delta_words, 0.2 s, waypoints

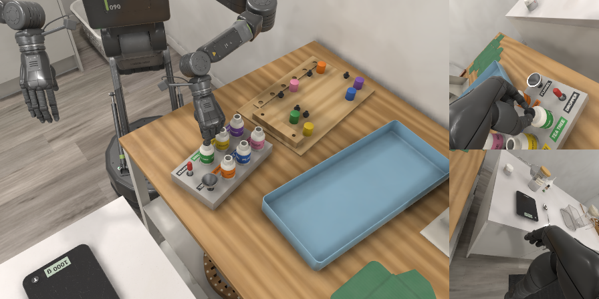R -447 765 800, 0 100 0, 22 0 -98, 96, tips 15 -12 123, 21 106 124, 4 106 125, -13 107 122, -28 104 102. L -52 934 823, 0 100 -2, -39 2 92, 2, tips 14 -36 124, 16 -60 125, 7 -45 63, -10 -43 56, -22 -42 51. Base. Camera 1081, 0 77 64, 100 0 0

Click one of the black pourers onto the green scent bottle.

R right 1 down 1 near 1 L right 19 up 24 away 8 open 5t500503500i500497500m500500500r500501500l500500500 B500500500
